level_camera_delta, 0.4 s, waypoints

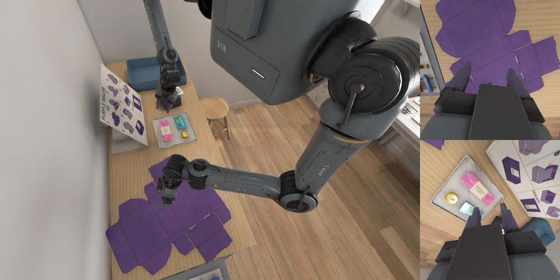R -196 744 720, -28 96 1, -93 -28 23, 46. L -127 768 267, -25 96 -11, -3 11 99, 81. Base. Camera 930, 5 81 58, 100 -6 0

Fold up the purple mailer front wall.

R556551435503473506486 L513538498501526507496 B500500500
